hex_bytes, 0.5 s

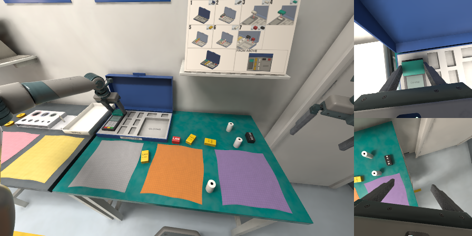R 513 340 287, 9 99 14, 86 0 -52, 128. L -395 489 644, 4 95 31, 99 -1 -10, 72. Base. Head 6 40. Camera 549, 0 65 76, 100 0 0

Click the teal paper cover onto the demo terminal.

8008008008008008000008037FE803800800800576800800800800800
